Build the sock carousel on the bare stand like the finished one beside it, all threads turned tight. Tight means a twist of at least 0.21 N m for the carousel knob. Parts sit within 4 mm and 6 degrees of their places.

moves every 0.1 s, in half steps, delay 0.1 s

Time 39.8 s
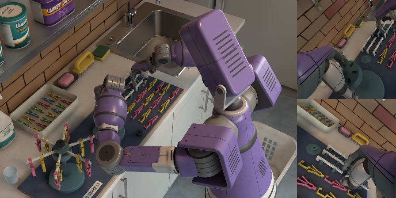C542 R492840646500600500413500550018t515530624i524563625m506563625r490540566e589793637 L459819590500600500552500414090t515506624i523401625m506401625r490460566e472791496

L500432500e491458508
L499414499
L500404492
L500408467
L497424440
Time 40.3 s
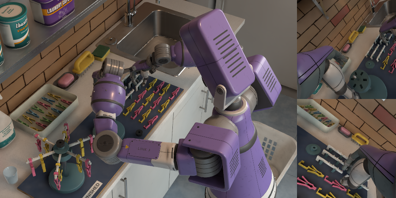C542 R492840647500600500413500550018t515530624i524563625m506563625r490540566e589793637 L460799589500600500552500414090t515506624i523401625m506401625r490460566e470781498

L492442415500498500500
L491458402500496500500
L490464395499496499500
L492468396499496499500
L492466394e501486409
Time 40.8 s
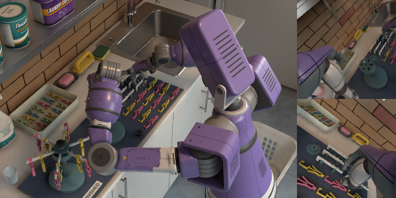C542 R492840646500600500413500550018t515530624i524563625m506563625r490540566e589793637 L457785563500600501554501416090t515506624i523401625m506401625r490460566e467776477

R500500500 L492468396499498499500
L492466394499496499500
L492466396
L492466396499496499500
L492466396
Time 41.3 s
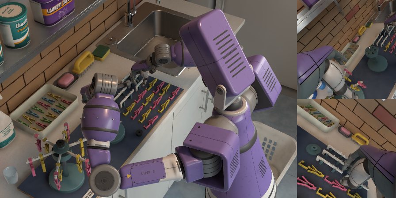C542 R492840646500600500413500550018t515530624i524563625m506563625r490540566e589793637 L455776535500600501556500417090t515506624i523401625m506401625r490460566e470773455

L492468394499496501500
L492466394
L492466396499496499500
L491466399499496499500
L491468399
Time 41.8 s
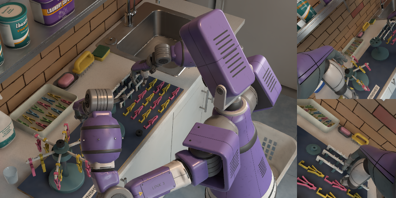C542 R492840646500600500413500550018t515530624i524563625m506563625r490540566e589793637 L453768508500600500559500419090t515506624i523401625m506401625r490460566e479770435

L492466396500496500500
L492466394
L490466395500496500500
L491468405
L494472413499496499500
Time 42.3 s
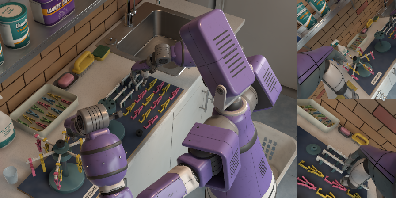C542 R492840646500600500413500550018t515530624i524563625m506563625r490540566e589793637 L451759481499600501561501421090t515506624i523401625m506401625r490460566e491766421

L496480436
L496486455
L497492479
hold
hold
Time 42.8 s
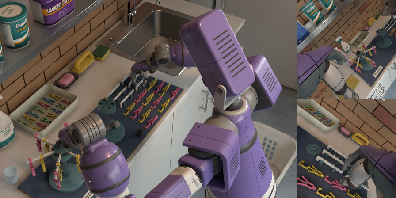C542 R492840646500600500413500550018t515530624i524563625m506563625r490540566e589793637 L450756471500600500562500422090t515506624i523401625m506401625r490460566e494765418

hold
R477500502
R453502505
R426506508
R412508511
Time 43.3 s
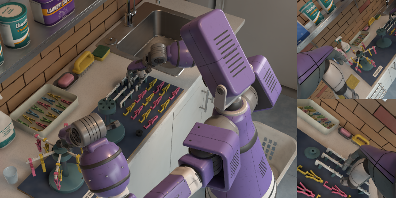C542 R483840648500600500413500550018t515530624i524563625m506563625r490540566e580795636 L450756471500600500562500422090t515506624i523401625m506401625r490460566e494765418

R403508510
R401508510
R410512509
R429518508
R457524507501502501500
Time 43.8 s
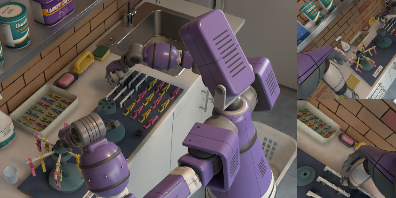C542 R460843650501600499413501550018t515530624i524563625m506563625r490540566e556797627 L450756471500600500562500422090t515506624i523401625m506401625r490460566e494765418

R484526504
R499518501
hold
R500502500
hold
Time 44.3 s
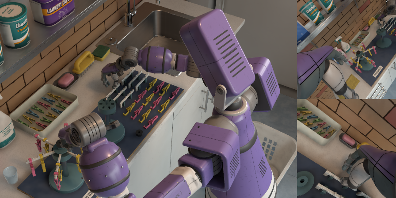C542 R458847650500600500414500550018t515530624i524563625m506563625r490540566e553798625 L450756471500600500562500422090t515506624i523401625m506401625r490460566e494765418

hold
hold
R501520501
R501542501
R501548501e496512493
R501538501
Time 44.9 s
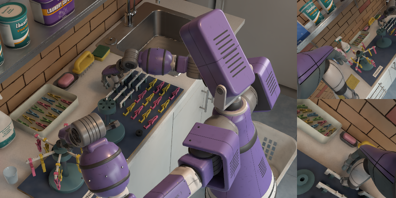C542 R458853651500600500414500550018t515530624i524563625m506563625r490540566e553800624 L450756471500600500562500422090t515506624i523401625m506401625r490460566e494765418

R501520501
hold
hold
Rt500502500i500498500m500497500
Rt500504500i500496500m500495500
Rt500504500i500496500m500495500
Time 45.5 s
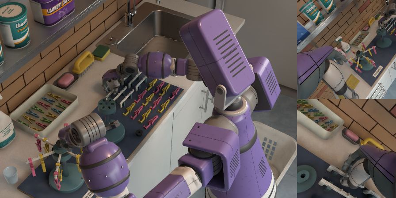C542 R459856651500600500414500550016t515531624i524562625m506562625r490540566e553801624 L450756471500600500562500422090t515506624i523401625m506401625r490460566e494765418

Rt500504500i500495500m500495500
Rt500504500i500495500m500495500
Rt500504500i500495500m500495500
Rt500504500i500495500m500495500
Rt500499500i500495500m500499500
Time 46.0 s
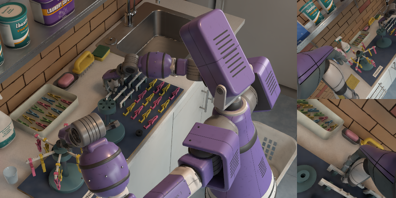C542 R459856651500600500414500550004t515536624i524556626m506555626r490540566e553801624 L450756471500600500562500422090t515506624i523401625m506401625r490460566e494765418

Rt500504498i499498499m500498498
Rt501509497i498498498m500496497r500501498
R500498500t501513496i498497498m500494497r500500497
R500484500i499496498
R500470500i499495498r500500497
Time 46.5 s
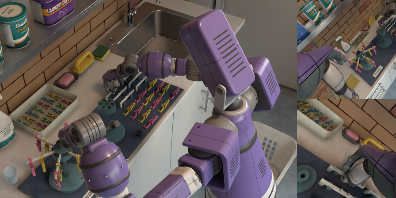C542 R459856651500600500414500550002t515538624i523555625m507554625r490540564e553800624 L450756471500600500562500422090t515506624i523401625m506401625r490460566e494765418

R500458500t501510497r500500497
R500454500
R499460499r500501497
R500474500
R500488500
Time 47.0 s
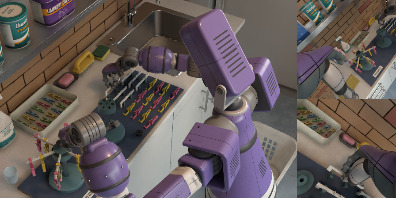C542 R459846651500600500414500550002t515538624i523555625m507554625r490541560e554797626 L450756471500600500562500422090t515506624i523401625m506401625r490460566e494765418

Rr500501497
hold
hold
hold
hold
R499502501
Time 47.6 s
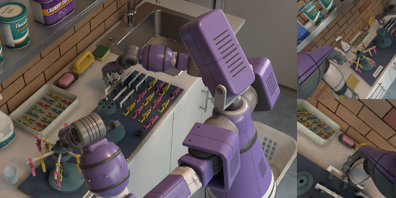C542 R459845651500600500414500550002t515538624i523555625m507554625r490542556e554797626 L450756471500600500562500422090t515506624i523401625m506401625r490460566e494765418

hold
hold
hold
R496480487503490494500
R494462473506480492500
R490444463509472489500
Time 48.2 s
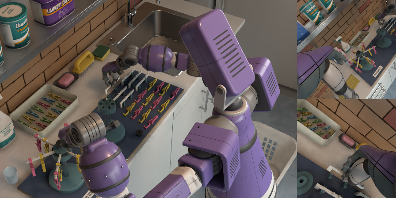C542 R458843649502600501411501546002t515538624i523555625m507554625r490542556e553795626 L450756471500600500562500422090t515506624i523401625m506401625r490460566e494765418

R492442461510468488500
R490438457510466488500
R491444454508468488500
R489448453508468488500
R488448449509466486500e473464492
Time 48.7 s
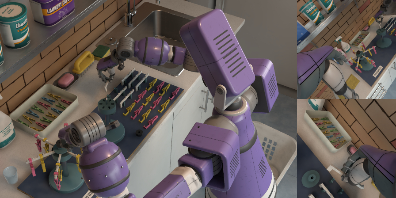C542 R456828639511599512402508520002t515538624i523555625m507554625r490542556e548788626 L450756471500600500562500422090t515506624i523401625m506401625r490460566e494765418

R489452447510468488500e472464490
R488456443510468488500
R488460440508468488500
R488464437508468488500
R487462436510468488500
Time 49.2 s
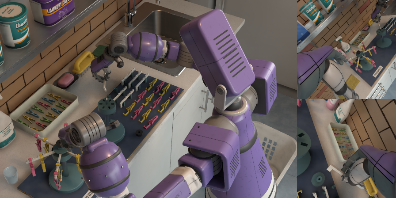C542 R453816625516596524402518492002t515538624i523555625m507554625r490542556e540780622 L450756471500600500562500422090t515506624i523401625m506401625r490460566e494765418

R486464434510466488500
R487466436509468486500i500496499m499494497r500501499 L501500499
R487466436508468488500
R488476437509470489500
R491488446509474489500
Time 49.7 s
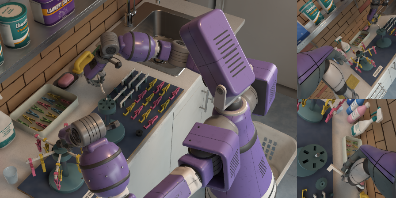C542 R450807608517591537411531466002t515538624i524555625m506554625r490543555e531773613 L450756471500600500562500422090t515506624i523401625m506401625r490460566e494765418

R494508467505484493500
R498522489
R500522500
R500506503500500500500
hold
